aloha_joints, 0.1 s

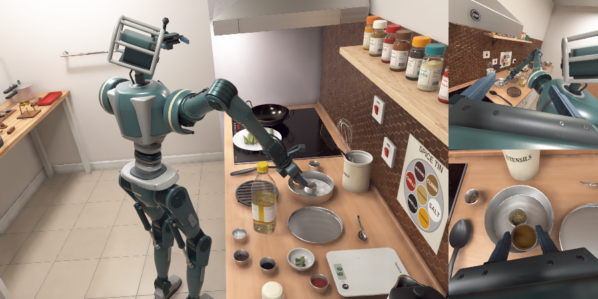R joints 32 128 -92 113 19 -3 -81, 196 -651 994, 46 -32 -83, -56 -83 0, 51. L joints 72 28 -19 103 -45 78 -22, 331 65 1447, -37 -93 -7, -93 38 -1, 110. Torso joints 486. Base. Camera -859 -1142 1805, 67 55 -49, 59 -80 -9
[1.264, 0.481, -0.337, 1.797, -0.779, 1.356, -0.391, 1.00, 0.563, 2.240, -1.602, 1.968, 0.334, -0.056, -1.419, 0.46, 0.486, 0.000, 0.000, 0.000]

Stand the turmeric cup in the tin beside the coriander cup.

[1.263, 0.481, -0.337, 1.796, -0.779, 1.356, -0.391, 1.00, 0.566, 2.241, -1.604, 1.969, 0.333, -0.056, -1.420, 0.37, 0.486, 0.000, 0.000, 0.000]
